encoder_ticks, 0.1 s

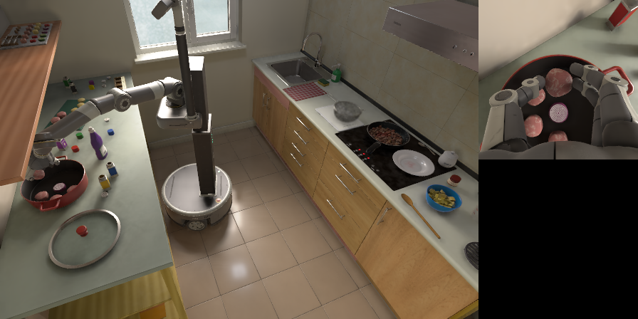R joints -54 69 -5 29 -52 81 143, 682 578 116, 56 -12 -82, -27 -96 -4, 50, tips 0 -37 176, 30 29 177, 0 37 178, -30 100 174. Torso joints 801. Base. Camera -294 1589 1122, -3 -73 -68, -100 4 0
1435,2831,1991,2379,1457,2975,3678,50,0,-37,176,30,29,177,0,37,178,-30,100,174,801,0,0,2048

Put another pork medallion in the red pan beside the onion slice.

1431,2862,1982,2366,1453,2969,3693,36,0,-33,175,30,29,177,0,30,177,-30,101,174,801,0,0,2048
